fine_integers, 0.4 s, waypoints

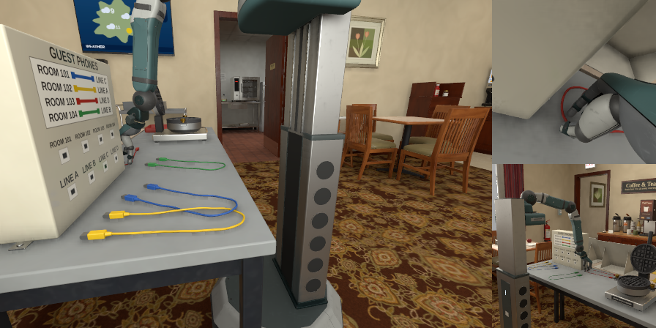R 560 -132 796, -9 10 -99, 92 -37 -12, 4, tips 16 32 124, 16 60 125, 6 44 75. Base. Camera 296 763 1023, -20 -94 -28, -98 21 0
56049,-13161,79579,-24996,-16764,279,428,1556,3239,12448,1584,5980,12493,624,4354,7453,0,0,0

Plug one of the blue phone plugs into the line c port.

55919,-13070,79301,-24949,-16732,272,0,1565,4176,12456,1678,5179,12584,619,4351,7473,-1,0,2
